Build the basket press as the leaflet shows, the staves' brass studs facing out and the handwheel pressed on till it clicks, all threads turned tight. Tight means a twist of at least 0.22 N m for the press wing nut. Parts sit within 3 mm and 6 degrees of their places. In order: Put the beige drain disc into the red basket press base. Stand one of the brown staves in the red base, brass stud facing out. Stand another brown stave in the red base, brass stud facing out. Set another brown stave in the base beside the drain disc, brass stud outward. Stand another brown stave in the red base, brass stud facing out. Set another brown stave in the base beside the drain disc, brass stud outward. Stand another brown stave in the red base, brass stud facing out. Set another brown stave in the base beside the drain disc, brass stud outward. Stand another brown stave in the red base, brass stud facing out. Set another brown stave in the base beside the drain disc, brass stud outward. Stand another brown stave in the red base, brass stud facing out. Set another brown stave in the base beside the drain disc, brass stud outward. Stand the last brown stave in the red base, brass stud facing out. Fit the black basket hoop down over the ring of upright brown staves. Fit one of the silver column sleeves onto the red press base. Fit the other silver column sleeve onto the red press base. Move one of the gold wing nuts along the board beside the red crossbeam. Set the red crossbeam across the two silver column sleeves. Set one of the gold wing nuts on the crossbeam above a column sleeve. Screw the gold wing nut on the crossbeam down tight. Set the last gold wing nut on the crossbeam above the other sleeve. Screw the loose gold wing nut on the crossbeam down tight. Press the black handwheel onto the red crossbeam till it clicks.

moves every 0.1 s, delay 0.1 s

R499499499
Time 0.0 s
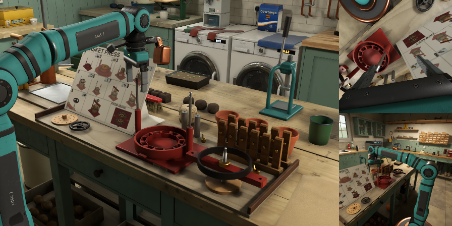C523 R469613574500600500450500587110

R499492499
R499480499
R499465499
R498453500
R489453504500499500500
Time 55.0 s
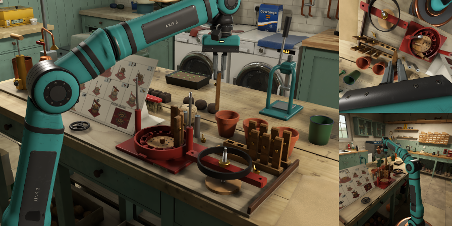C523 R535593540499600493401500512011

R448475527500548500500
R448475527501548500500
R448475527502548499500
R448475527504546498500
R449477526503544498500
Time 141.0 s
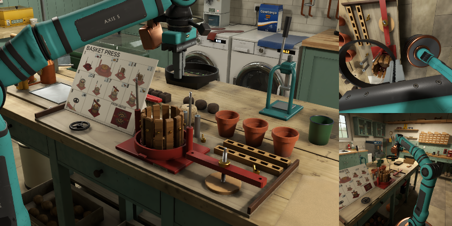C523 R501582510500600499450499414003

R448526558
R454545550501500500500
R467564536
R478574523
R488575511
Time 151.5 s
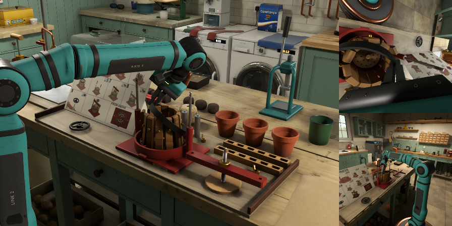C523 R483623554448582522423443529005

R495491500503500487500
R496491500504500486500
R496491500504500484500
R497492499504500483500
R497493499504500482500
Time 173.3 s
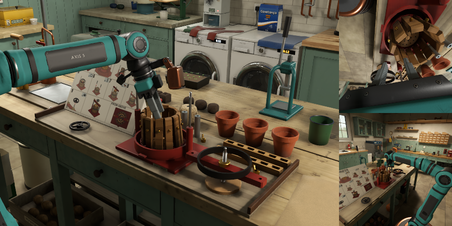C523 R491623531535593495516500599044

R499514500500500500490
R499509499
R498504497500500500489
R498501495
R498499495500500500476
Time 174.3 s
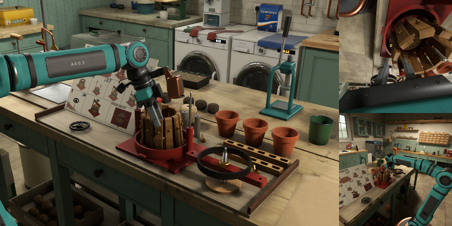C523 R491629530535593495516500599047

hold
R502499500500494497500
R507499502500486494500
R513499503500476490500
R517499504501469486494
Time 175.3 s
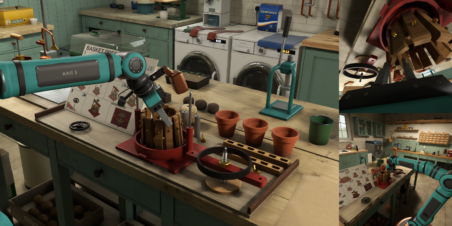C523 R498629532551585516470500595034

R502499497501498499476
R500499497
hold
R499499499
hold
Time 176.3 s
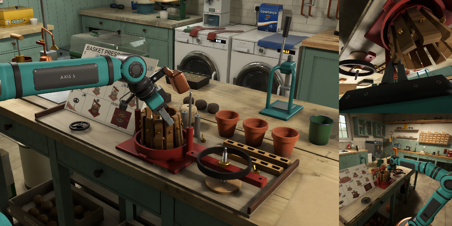C523 R500629531552583520464500593011

R499499500500500500513
hold
hold
hold
R499497499
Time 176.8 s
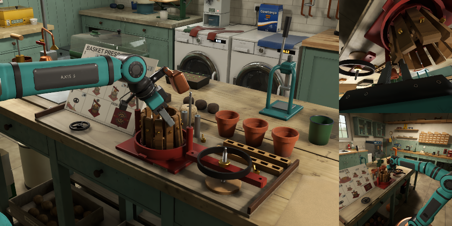C523 R500629531552583520464500593024

R499488499
R500478500500498500520
R502470503500490500500
R505467507500481500500
R509465510500470501500
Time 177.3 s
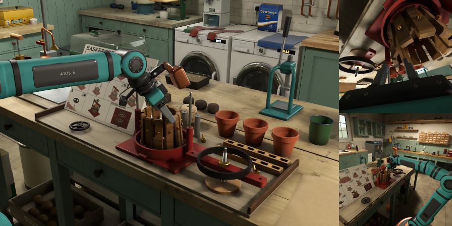C523 R500624532551583522462500592044

R510465513500465501500
R511468513500467501500
R510475511500473500500
R507488507500482500500
R504503504500490500500
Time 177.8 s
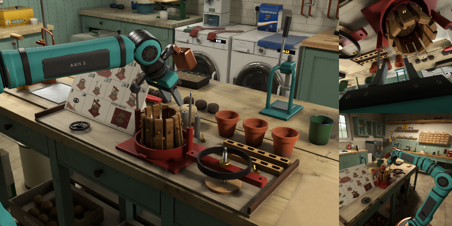C523 R504612536538584539428500570044

R502521502
R500532501
R499534500
R499529499
R499525499
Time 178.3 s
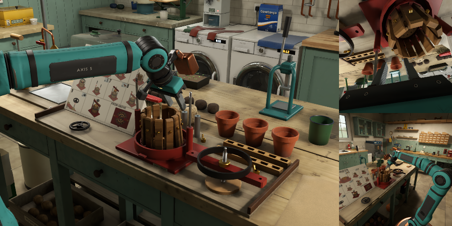C523 R505620538534584542422500563044

R499523499
R499520500
R499514499500499500490
R501508498
R502503497500500500482
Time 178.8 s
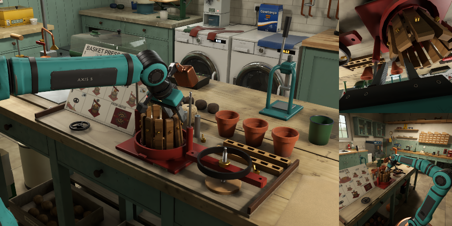C523 R505628537534584542422500563042

R503500497
R501499498500500500476
hold
hold
hold
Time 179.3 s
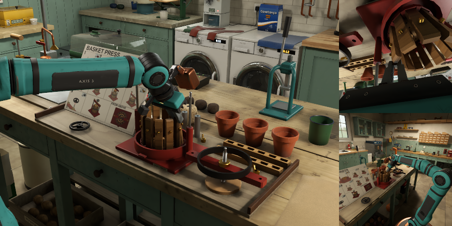C523 R506629537534584543422500563011

hold
hold
R500499499500500499513
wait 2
R499499500
R499497500
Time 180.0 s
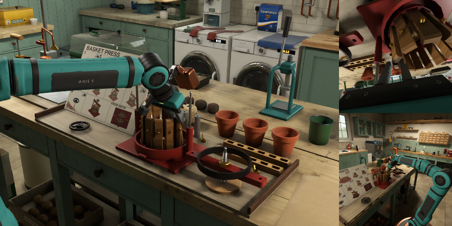C523 R506629537534584543422500563024

R499488500
R498476500499499501500
R495463500496496504500
R491458502491491507520
R483465507486486510500
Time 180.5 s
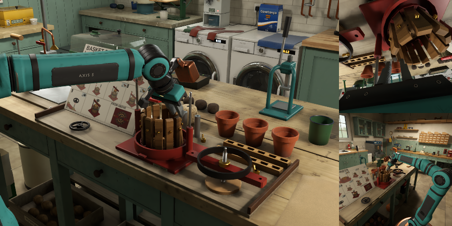C523 R506622537532585542421500561024

R477478512482482511500
R476494518478480512500
R482504521476478512500
R499510519474478511500
R515512513474478510500
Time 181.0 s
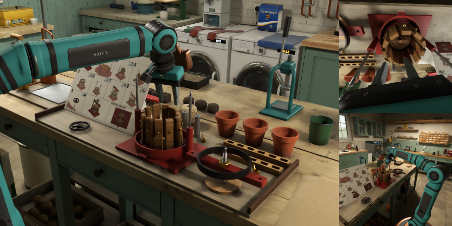C523 R498616542510597522408501539044

R526514504476480508500
R528516498480484506500
R520516495487489504500
R510517496492494502500
R503517498
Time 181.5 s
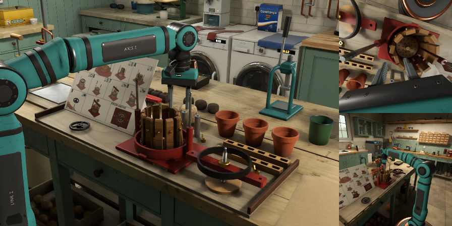C523 R507622544499600495401500517044

R500518499
R500516499
R500512499500500500490
R501506499
R503502499501500500490
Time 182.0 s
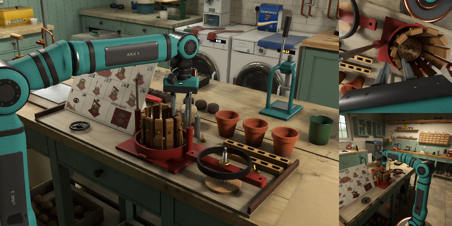C523 R508629544499600493401500516034

R503500499
R503499499500500500476
R501499499
hold
hold
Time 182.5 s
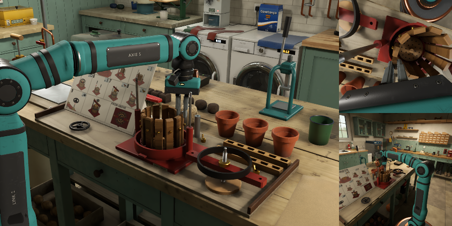C523 R509629544499600493401500516011

R499499499500500500539
hold
hold
hold
R499499501500498499500
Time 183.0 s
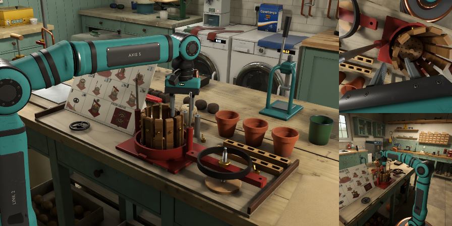C523 R509629544498600493401500516050

R498499505500490499500
R496499510500481500500
R495499515499472500500
R495499517499467500494
R495499517499467500500
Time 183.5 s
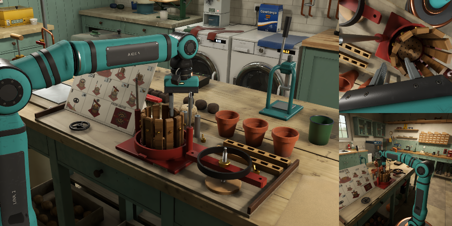C523 R508629547500600492400500495050

R496498515499471500490
R499498510500480500500
R502499506500489500490
hold
R502499501500499500476
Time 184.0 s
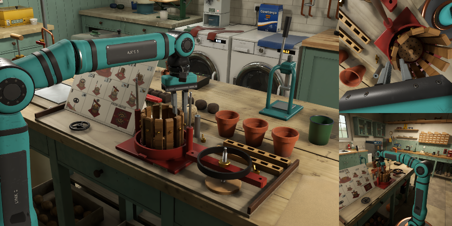C523 R508629552503600492407500464024

hold
hold
hold
R499499499500500500539
hold
hold
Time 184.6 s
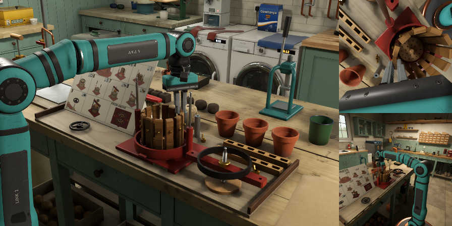C523 R508629552503600492407500464011

hold
hold
hold
R499499500501499500500
R496499502504494501500
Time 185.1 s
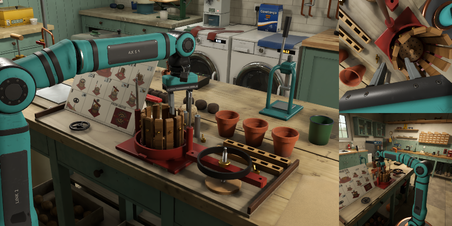C523 R508629552503600492407500464050

R493499504507488503500
R490498507511481505500
R490498510513476507500
R490499511514473509500
R490499511513473510494
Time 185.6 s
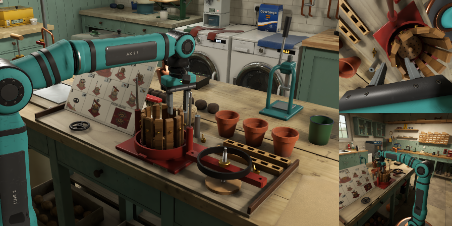C523 R506629554499600502414500448050

R490499510512475510500
R491498508509479509490
R495499506506486506500
R498499505503493504490
hold
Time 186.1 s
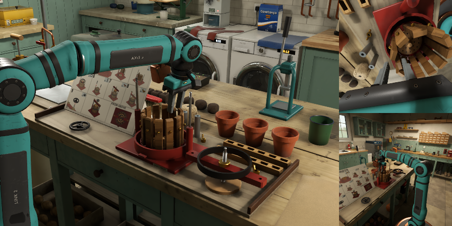C523 R502629558484598514436500424034

R500499502500499500476
R500499501500500500500
hold
hold
hold
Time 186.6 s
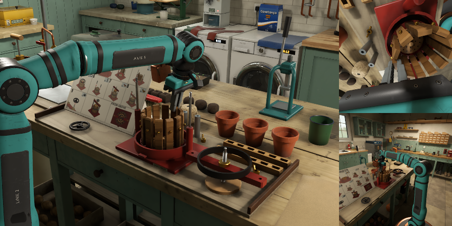C523 R503629559482597514437500422011

hold
hold
R499499499500500500513
hold
hold
hold
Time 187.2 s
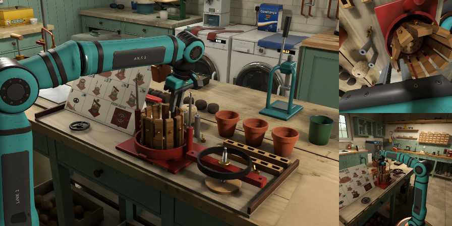C523 R503629559482597514437500422024

R499496499
R499489499
R501480499
R508477497500500499500
R519478493500501499500
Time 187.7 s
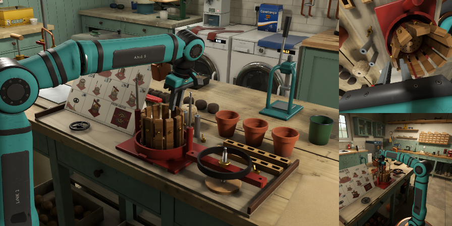C523 R503627559482597514437500422024

R536484487499502498500
R552490479498503497506
R563494468497504496500
R566496457496505496500
R565497448495506495500
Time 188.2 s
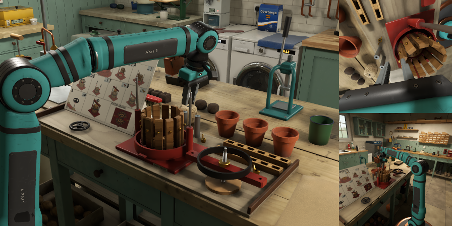C523 R520621552486598513435500424030

R562497441494506494500
R558497436494507494500
R553497433494507494500
R546497430494507494500
R537500430495506495500
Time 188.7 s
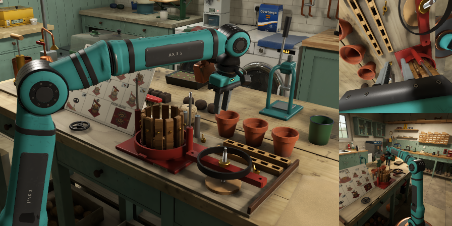C523 R542620532492599508429500430030

R527509436495505495500
R517520447496504496500
R509534463496503497500
R504541477497502498500
R501539488498502498500
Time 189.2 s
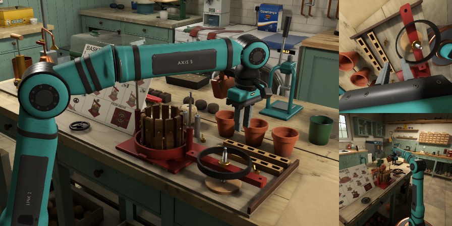C523 R554627507499600502424500435030

R500529495
R499516498
hold
hold
hold
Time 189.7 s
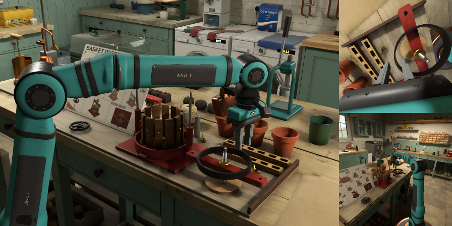C523 R554637505500600501423500436030

hold
hold
R498498501
R498498502
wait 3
R499500500
R498504501499500500500
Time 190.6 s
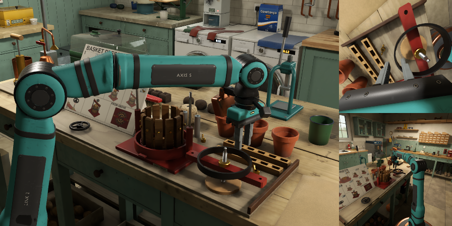C523 R554636505500600501423500436030

R498509502499499500500
R498513502
R498514501
R499512500
R499509500500500500470
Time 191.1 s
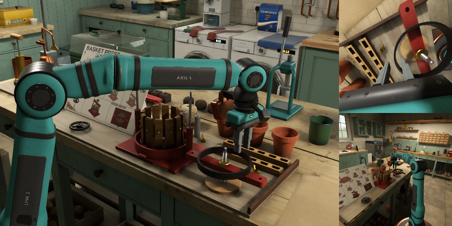C523 R554640506500600500424500436030

hold
hold
hold
R498498500
R498488500
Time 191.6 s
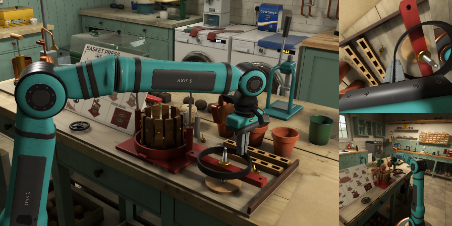C523 R554643506500600500424500435004

R498476500
R499455500
R498438501
R496424504
R491418509
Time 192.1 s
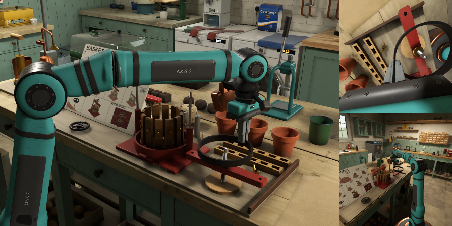C523 R554626506500600500424500436004

R484417517
R476420525
R468426534
R462432542
R456441548
